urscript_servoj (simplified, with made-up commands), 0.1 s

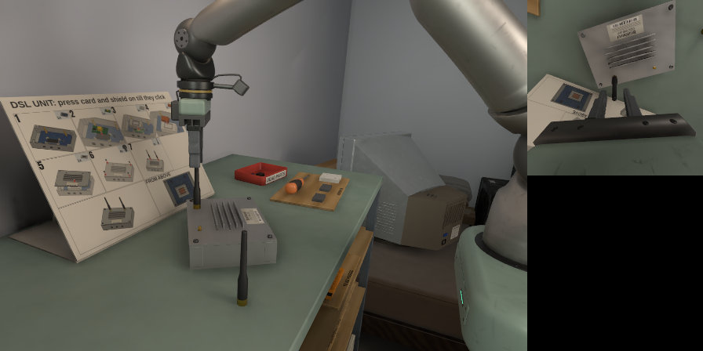R joints -26 40 -29 79 21 65 146, 635 78 152, 0 0 -100, -47 88 0, 30. Torso joints 475. Base. Camera 228 651 322, 39 -88 -28, -91 -42 4
servoj([-0.4495, 0.7067, -0.5115, 1.3862, 0.3605, 1.1368, 2.5450])
rq_move(185)
set_torso([0.475])
set_base([0.000, 0.000, 0.0000])

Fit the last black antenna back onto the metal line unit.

servoj([-0.4494, 0.6562, -0.4905, 1.3680, 0.3163, 1.1956, 2.4301])
